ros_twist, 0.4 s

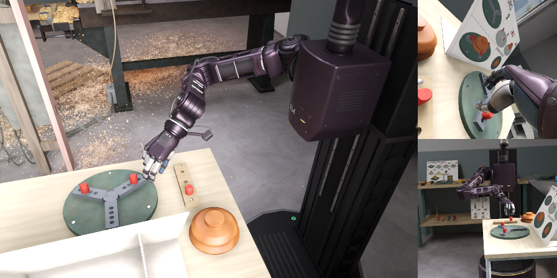R 512 11 815, 33 1 -94, 64 73 23, 35, tips 12 16 105, 20 62 105, 5 63 105, -8 34 55, -18 33 50. Base. Camera 518 647 1389, -18 -78 -59, -98 22 1

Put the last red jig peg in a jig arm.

twist: {linear: {x: -0.172, y: 0.035, z: -0.027}, angular: {x: 0.00, y: 0.06, z: -0.01}}
gripper: {position: 0.034}
thumb: {thumb_x: 0.000, thumb_y: 0.000, thumb_z: 0.000}
index: {index_x: 0.000, index_y: 0.000, index_z: 0.000}
middle: {middle_x: 0.000, middle_y: 0.000, middle_z: 0.000}
ring: {ring_x: 0.000, ring_y: 0.000, ring_z: 0.000}
little: {little_x: 0.000, little_y: 0.000, little_z: 0.000}
cmd_vel: {linear: {x: 0.000, y: 0.000}, angular: {z: 0.000}}
